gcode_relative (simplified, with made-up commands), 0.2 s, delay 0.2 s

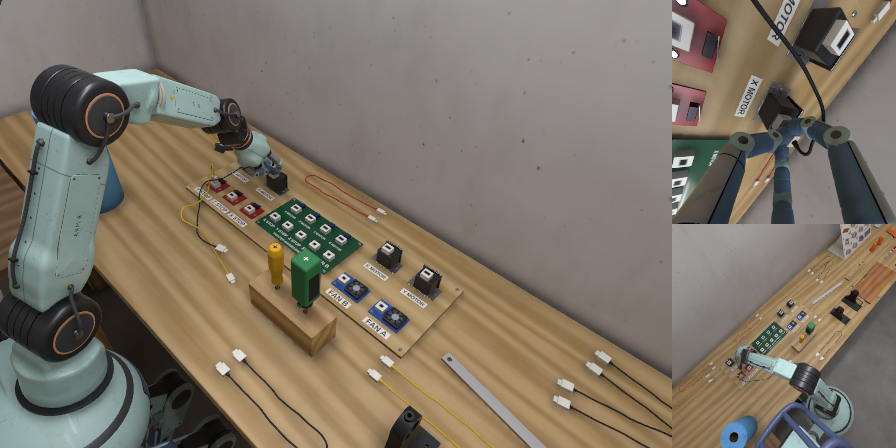R 568 122 942, 53 1 -85, 85 -1 53, 4, tips 0 0 143, 14 5 145, -14 5 145. Base. Camera -56 -659 1679, 55 47 -69, 68 -73 4

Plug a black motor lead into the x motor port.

G91 G1 X-0.8 Y0.1 Z-2.2 A-0.1 B-2.2 C0.0 S1.2
